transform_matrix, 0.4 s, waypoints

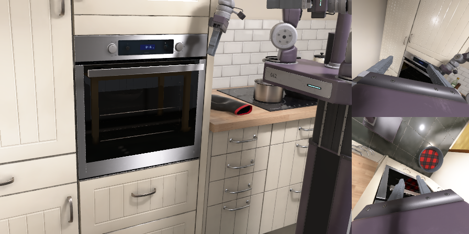R 317 -323 1276, 31 3 -95, 69 68 24, 39. L 415 134 1491, 54 -84 -7, -83 -55 9, 110. Camera 1250 1030 1503, -48 -83 -30, -87 49 4
right matrix: -0.655 0.690 0.307 0.317 0.731 0.681 0.028 -0.323 -0.190 0.243 -0.951 1.276; gripper: 0.039
left matrix: 0.113 -0.832 0.542 0.415 -0.010 -0.547 -0.837 0.134 0.994 0.089 -0.070 1.491; gripper: 0.110

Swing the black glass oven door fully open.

right matrix: -0.871 0.446 0.206 0.345 0.409 0.891 -0.198 -0.346 -0.272 -0.088 -0.958 1.266
